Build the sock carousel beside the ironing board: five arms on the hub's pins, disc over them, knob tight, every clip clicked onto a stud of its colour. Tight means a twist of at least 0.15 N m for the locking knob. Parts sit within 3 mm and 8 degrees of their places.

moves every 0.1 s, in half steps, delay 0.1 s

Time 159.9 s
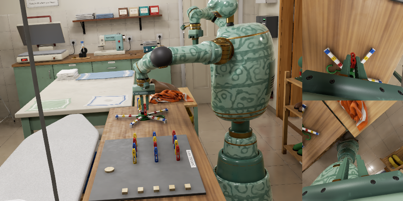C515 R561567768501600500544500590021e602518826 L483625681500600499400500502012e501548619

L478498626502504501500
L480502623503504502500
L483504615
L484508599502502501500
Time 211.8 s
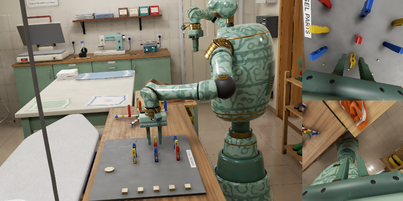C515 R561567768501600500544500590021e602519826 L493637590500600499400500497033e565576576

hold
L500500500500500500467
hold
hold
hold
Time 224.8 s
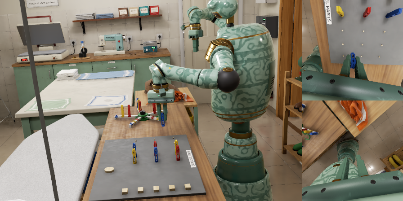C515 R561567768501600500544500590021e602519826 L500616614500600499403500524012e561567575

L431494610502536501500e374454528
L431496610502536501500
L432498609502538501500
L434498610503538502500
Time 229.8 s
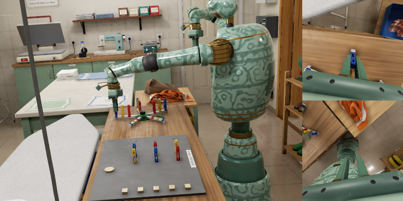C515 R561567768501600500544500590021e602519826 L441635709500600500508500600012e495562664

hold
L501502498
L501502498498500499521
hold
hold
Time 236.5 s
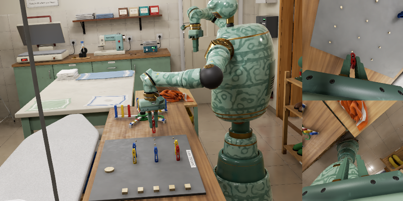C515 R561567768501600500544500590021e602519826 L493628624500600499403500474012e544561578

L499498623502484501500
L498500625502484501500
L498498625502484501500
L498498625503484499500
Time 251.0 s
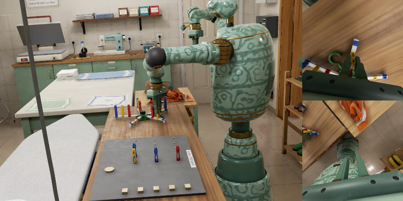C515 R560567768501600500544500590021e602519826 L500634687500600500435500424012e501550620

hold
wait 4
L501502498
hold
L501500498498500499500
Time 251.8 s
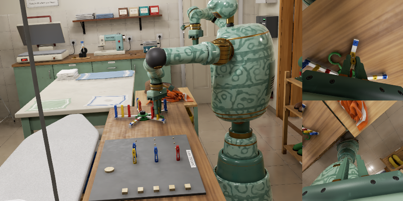C515 R561567768501600500544500590021e602519826 L500634687499600500435500424012e501551620

hold
hold
L501502498500500500521
hold
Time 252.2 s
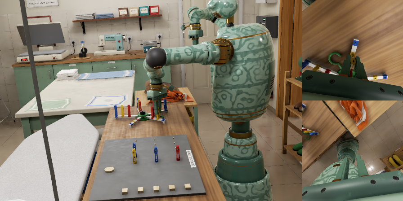C515 R561567768501600500544500590021e602519826 L500634687500600500435500424013e501551619

hold
hold
L502496501
L502488501
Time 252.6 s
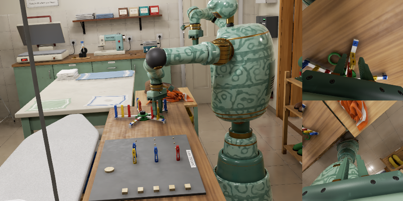C515 R561567768501600500544500590021e602519826 L500635686500600500435500424033e501551620

L500476500
L500454500
L501434498
L497422479500504500500
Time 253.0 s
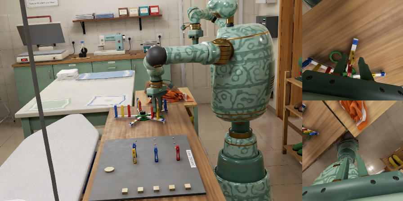C515 R560567768501600500544500590021e602519826 L500627686500600500435500424033e502546618

L490418453498510499500
L481436419499516497500
L474462393499522497500
L471482379498526499500
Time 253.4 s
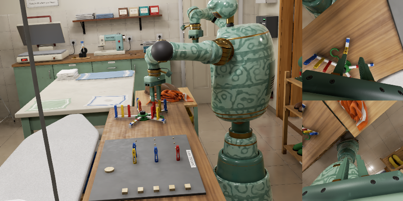C515 R561567768501600500544500590021e602519827 L497612674500600501428500431033e513544600

L472492377498526499500
L471496379498526499500
L471500376498526499500
L470502373497526501500
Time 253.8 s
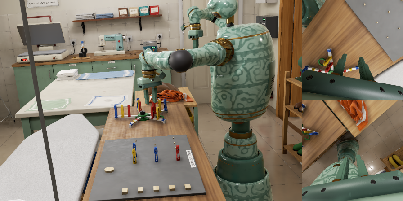C515 R561567768501600500544500590021e602519827 L490610648500600501416501446033e531553584

L473502373496526500500e567538467
L472502374498526499500e554536475
L471502379498526499500e544532483
L472502374497526501500
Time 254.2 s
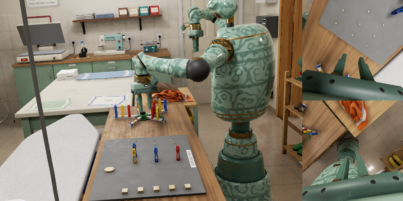C515 R561567768501600500544500590021e602519826 L483610621500600501407501464033e544561578

L471504376497526501500
L472510377498526499500
L473516380498526499500e504512500
L475528388497524501500
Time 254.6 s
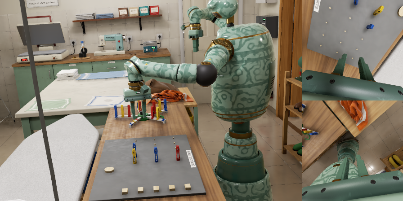C515 R561567768501600500544500590021e602519826 L477611595501600501401501483033e547564578

L479540400497520501500
L485548428497514501500
L492550454499510502500
L496540476
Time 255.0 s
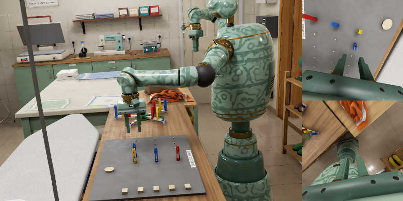C515 R561567768501600500544500590021e602519826 L472620577501600501400501496033e544563578

L499526490
L500512496
L501504498497500501500
hold
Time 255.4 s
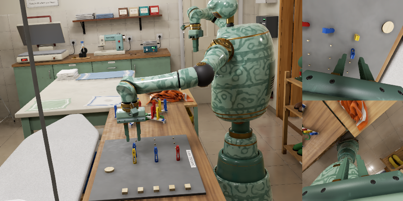C515 R561567768501600500544500590021e602519826 L472625574500600500400500498033e544563579

hold
L500510500
L499522502500498500500e497490501
L499536502e492484502
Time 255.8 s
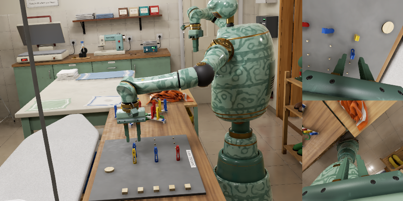C515 R561567768501600500544500590021e602519826 L472627575500600500400500498033e544563579

L499544502499498502500e489486502
L499538502
L500524500
L503512499
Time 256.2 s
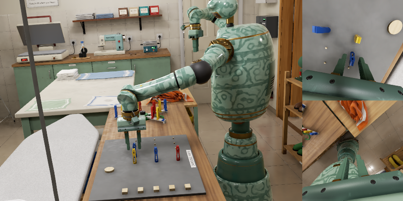C515 R560567768501600500544500590021e602519826 L472636575500600499400500496033e541560579

hold
hold
hold
L500500500500500500467
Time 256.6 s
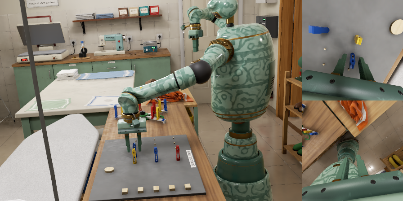C515 R561567768501600500544500590021e602519826 L472637575500600499400500496033e542561579

hold
L500498500
hold
L500494500
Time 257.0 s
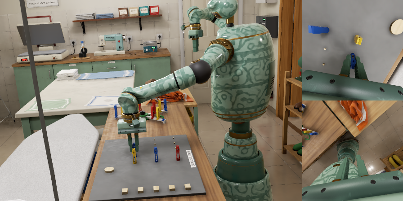C515 R561567768501600500544500590021e602519826 L472637575500600499400500496012e541560579

L500484500
L504472512502498501500e512494493
L512464534500494500500
L522466562500490500500
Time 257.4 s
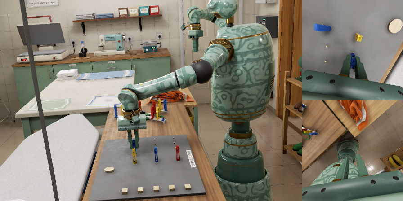C515 R560567768501600500544500590021e602519826 L473631578500600500400500494012e544560578

L531474592500486500500
L537484612501484498500
L538492618501484498500e506502499
L540496621501482498500e494500501
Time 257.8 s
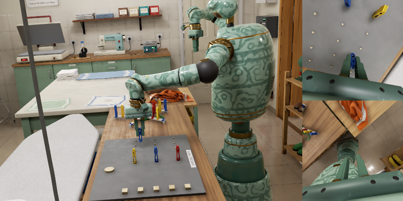C515 R561567768501600500544500590021e602519826 L480627601499600499401499483012e548560577

L539498623503482499500e481496507
L539500623503482499500
L541500624503482499500
L541500624500482500500
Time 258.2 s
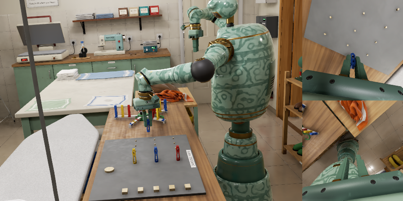C515 R561567768501600500544500590021e602519826 L489627627499600499405499470012e542558579

L541500624500482500500
L539500623503484499500
L541500624503484499500
L540502621503482499500e408478576
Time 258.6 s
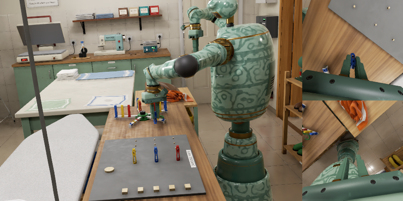C515 R561567768501600500544500590021e602519826 L498627654499600499410499457012e525554589

L539502616503482499500
L534502603502486501500
L528506582500488500500
L520506558501492498500
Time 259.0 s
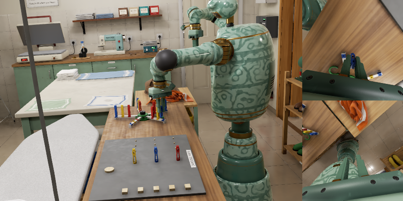C515 R561567768501600500544500590021e602519826 L505628676499600499415499447012e508551607

L513508532503496499500
L507508514
L503504507
hold
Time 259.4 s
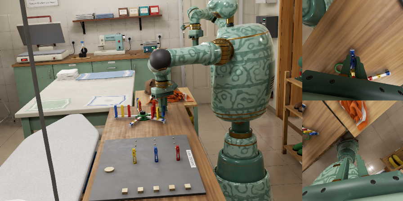C515 R561567768501600500544500590021e602519826 L507630680500600500416500446012e505551612

L500500500
hold
L501502498500498500500
L501508498
L499512497
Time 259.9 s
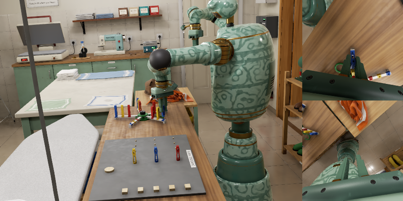C515 R561567768501600500544500590021e602519826 L507630680500600500416500445012e505551612

L499512497
L500510500500492500500
L502508501500476500500
L502508501500466500500
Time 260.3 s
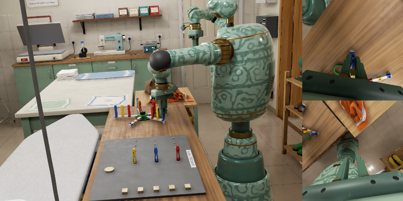C515 R561567768501600500544500590021e602519826 L507633680500600500419500441012e504552612

L500508500500464500500
L501508498500472500500
L501512498
L501518498
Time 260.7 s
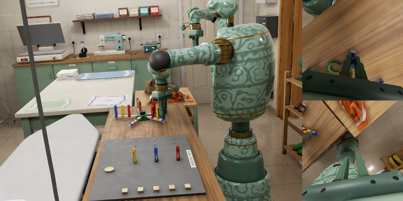C515 R561567768501600500544500590021e602519826 L507634680500600500435500424012e504553612

L501522498500500500500
L501524498
hold
L501518498
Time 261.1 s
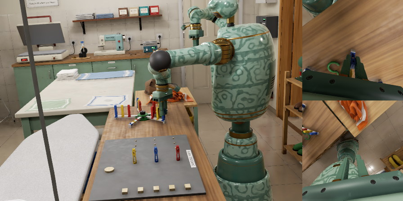C515 R561567768501600500544500590021e602519826 L507634680499600500435500424012e504553612

L501510498
L501502498
L501494498
L501490498
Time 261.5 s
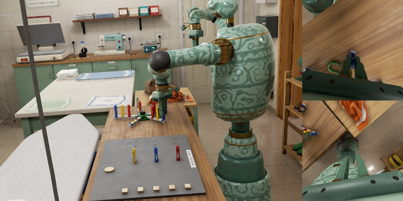C515 R560567768501600500544500590021e602519826 L507634680500600500435500424012e504553612

hold
hold
hold
L500502500
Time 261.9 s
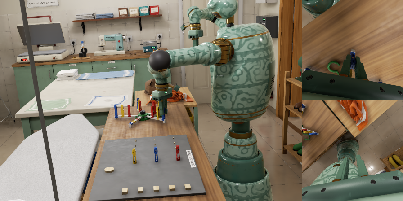C515 R560567768501600500544500590021e602519826 L507633680501600500435500424012e504553612

L500506500
hold
hold
hold
L500500500500500500521
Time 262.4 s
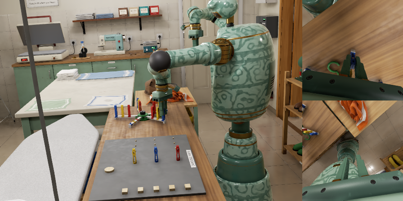C515 R561567768501600500544500590021e602519826 L507634680500600500435500424012e504553612

hold
hold
hold
L503494499
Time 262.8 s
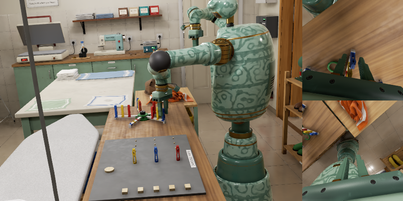C515 R561567768501600500544500590021e602519826 L507634680500600500435500424033e504553612

L503484499
L500466500
L500444500e506468494
L493430486500502500500
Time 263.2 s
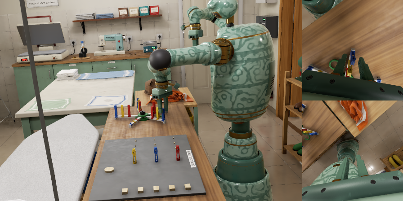C515 R560567768501600500544500590021e602519826 L507627680500600500435500424033e505549611

L482424458500508500500
L471438424498514499500
L460462393498520499500
L459482376498524499500
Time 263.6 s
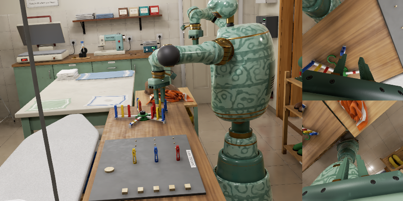C515 R561567768501600500544500590021e602519827 L500614665500600500427500431033e518548595

L464494372498526499500
L474498371498526499500
L482500369498526499500e595546449
L490500372498526499500e590548460
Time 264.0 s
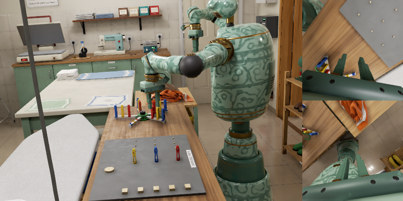C515 R561567768501600500544500590021e602519827 L494613638500600501415501447033e539557580

L498502370498526499500e585544472
L507502371496524500500e586544477
L517502375496524500500
L524502375498526499500
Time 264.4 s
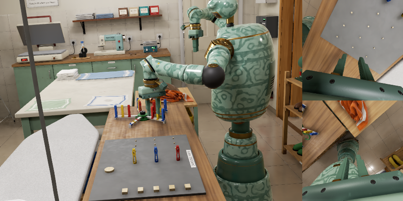C515 R561567768501600500544500590021e602519826 L495613610500600501407500464033e558567575

L532502373498526499500e576538497
L544504373498526499500e572542503
L552508376498526499500e568542508
L556518384498524499500e558544514
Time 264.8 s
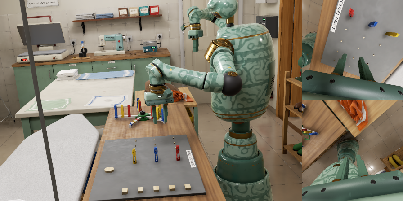C515 R561567768501600500544500590021e602519826 L503613584500600501401500483033e574576576

L559528390498522499500e555536514
L552536412498518499500e545524512
L540542438498512499500e533528515
L526542464498506499500e518524512
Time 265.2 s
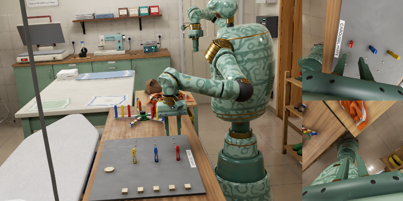C515 R561567768501600500544500590021e602519826 L514621565500600501400500496033e583583579

L512532482e510512507
L504518493497502501500e506502502
Le504500500
hold
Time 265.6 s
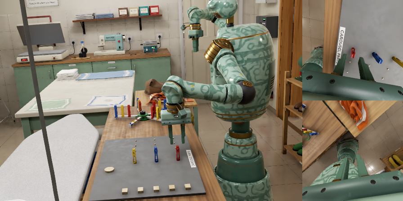C515 R561567768501600500544500590021e602519826 L515625563500600500400500498033e584584580

hold
hold
L501512498498498499500
L499524497
L498538499500498500500
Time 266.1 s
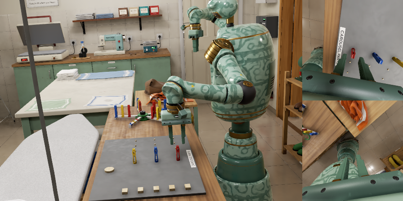C515 R561567768501600500544500590021e602519826 L515627562500600499400500497033e584586580

L498544499e495534516
L500540500500498500500e495532516
L502526501
L502512501
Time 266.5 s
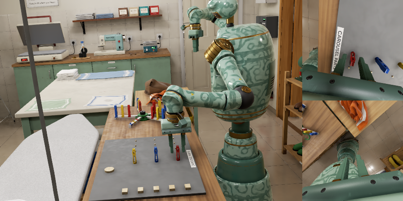C515 R560567768501600500544500590021e602519826 L515636562500600500400500496033e584591583

hold
L500500500
hold
L500500500500500500467
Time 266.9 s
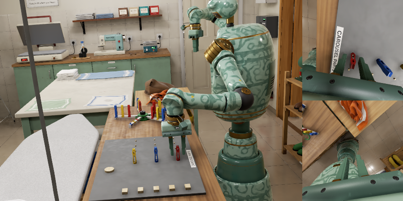C515 R561567768501600500544500590021e602519826 L515637562500600500400500496033e584592583

hold
hold
L500498500
L500496500
L500488500
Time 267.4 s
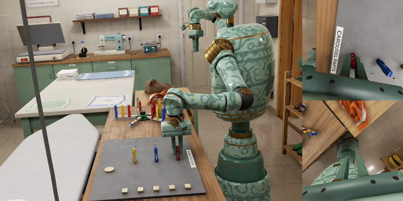C515 R561567768501600500544500590021e602519826 L515637562500600500400500496012e584592583

L498478503
L492470519
L486464541500502500500e496476488
L476468570e489478488
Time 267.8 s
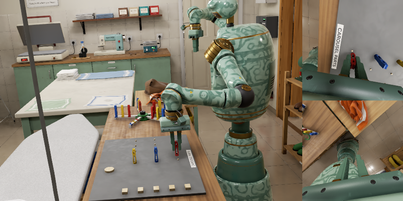C515 R561567768501600500544500590021e602519826 L513631567500600499400500496012e583587581

L467478595500504500500e478476486
L463488609e464476486
L459492614503504499500e451478487
L457496618502506501500e440478490
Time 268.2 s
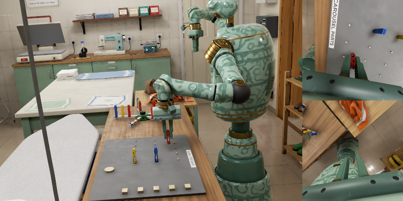C515 R561567768501600500544500590021e602519826 L505627589500600499400500499012e576582578

L457498618502506501500e429474492
L458498616502504501500e417466496
L459498614502504501500e404440497
L458498616502504501500e387410505
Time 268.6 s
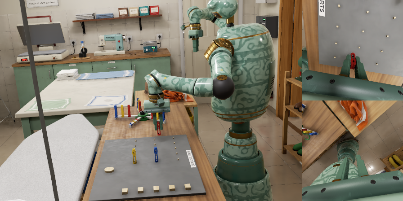C515 R561567768501600500544500590021e602519826 L496627615500600499400500503012e557573576

L457498618502504501500e376402522
L457496618502504501500e376418544
L458498620503504502500e384440561
L458498620503504502500e389456576
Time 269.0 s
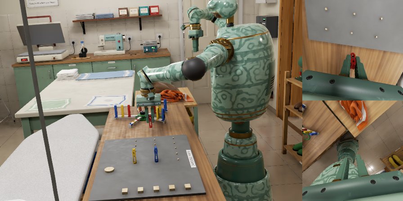C515 R561567768501600500544500590021e602519826 L487628640501600499400501506012e530555585

L458498620502504501500e399466587
L457498618502504501500e409472593
L459498619503506502500
L460500613
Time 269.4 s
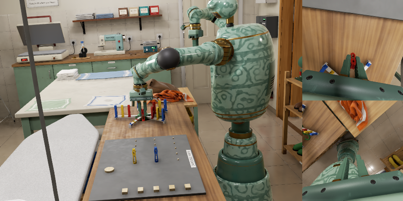C515 R561567768501600500544500590021e602519826 L479628666501600499400501510012e509548605

L464500603502504501500
L468502586
L476504566501502503500
L484506542
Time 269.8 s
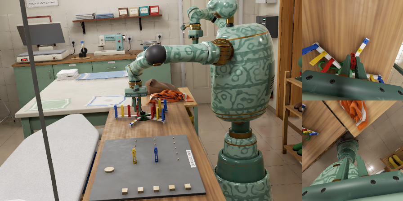C515 R560567768501600500544500590021e602519826 L472629685501600499401501512012e500547623

L491508521
L496504507
hold
hold
L499506502
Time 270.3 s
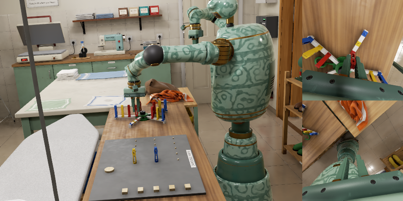C515 R560567768501600500544500590021e602519826 L471630687500600499401500512012e498548626

L498514503502498501500
L498514503
L500510500500502500500
L501508498500516500500
